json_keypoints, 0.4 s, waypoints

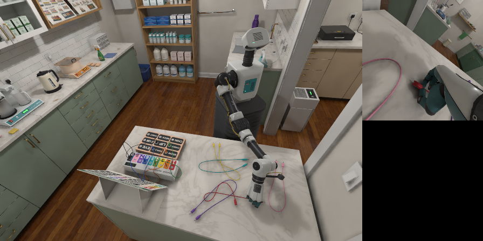R 688 -254 875, 0 0 -100, 82 -57 0, 0, tips 17 37 105, 19 54 106, 6 43 68, -10 40 60, -21 40 54. Base. Camera 998 -663 1898, -73 11 -68, 24 97 -9
{"arm": {"points": [688.2, -254.9, 995.0, 680.2, -248.6, 875.0, 696.6, -260.1, 875.0], "thumb": [17.4, 37.4, 104.6], "index": [19.0, 54.0, 106.5], "middle": [6.1, 43.1, 67.7], "ring": [-10.0, 40.3, 60.0], "little": [-20.8, 39.8, 54.1]}, "base": [0.0, 0.0, 0.000]}

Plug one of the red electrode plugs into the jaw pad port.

{"arm": {"points": [688.3, -254.9, 993.1, 679.8, -248.5, 873.1, 696.6, -260.2, 873.1], "thumb": [18.4, 45.3, 101.6], "index": [20.3, 46.7, 102.8], "middle": [6.1, 44.1, 63.7], "ring": [-9.9, 41.7, 56.9], "little": [-21.1, 40.6, 51.4]}, "base": [0.0, -0.1, 0.000]}
